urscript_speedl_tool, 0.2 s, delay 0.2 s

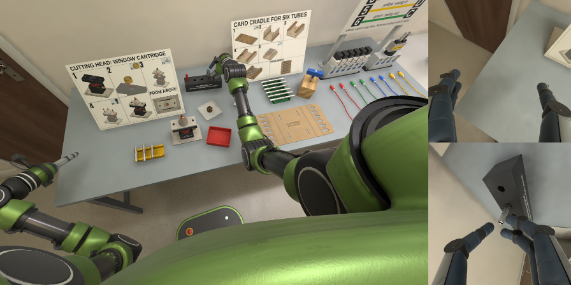R -17 641 741, -52 71 47, -19 44 -88, 14, tips 0 -18 146, 12 18 146, -12 8 143. L -593 632 219, -40 77 50, 77 -1 64, 126, tips 0 75 145, 12 -74 147, -12 -74 147. Base. Camera 755, 0 89 45, 100 0 0

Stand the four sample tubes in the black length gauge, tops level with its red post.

speedl(in_tool([-0.128, 0.123, -0.080, 0.15, -0.20, 1.14]), a=5) # right
rq_move(216) # right
set_thumb([0.000, 0.000, 0.000]) # right
set_index([0.000, 0.000, 0.000]) # right
set_middle([0.000, 0.015, 0.004]) # right
speedl(in_tool([0.000, 0.000, 0.000, 0.00, 0.00, 0.00]), a=5) # left
rq_move(0) # left
set_thumb([0.000, 0.000, 0.000]) # left
set_index([0.000, 0.000, 0.000]) # left
set_middle([0.000, 0.000, 0.000]) # left
set_base([0.000, 0.000, 0.00])
